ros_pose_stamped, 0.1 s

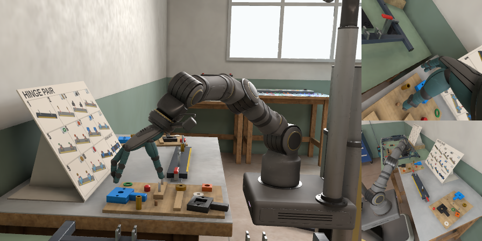R 473 454 85, -1 1 -100, 95 30 0, 81, tips 13 -10 103, 20 89 104, 5 88 106. Base. Camera 336 1143 327, 7 -98 -17, -100 -7 2
pose: {position: {x: 0.4727, y: 0.4544, z: 0.0847}, orientation: {x: -0.590, y: -0.808, z: 0.000, w: 0.004}}
gripper: {position: 0.0806}
thumb: {thumb_x: 0.0128, thumb_y: -0.0100, thumb_z: 0.1034}
index: {index_x: 0.0203, index_y: 0.0889, index_z: 0.1044}
middle: {middle_x: 0.0052, middle_y: 0.0879, middle_z: 0.1055}
base: {forward: 0.0000, left: 0.0000, turn_left: 0.000}

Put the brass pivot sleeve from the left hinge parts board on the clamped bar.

pose: {position: {x: 0.4731, y: 0.4543, z: 0.0839}, orientation: {x: -0.588, y: -0.809, z: -0.001, w: 0.002}}
thumb: {thumb_x: 0.0126, thumb_y: -0.0060, thumb_z: 0.1037}
index: {index_x: 0.0201, index_y: 0.0868, index_z: 0.1049}
middle: {middle_x: 0.0055, middle_y: 0.0863, middle_z: 0.1054}
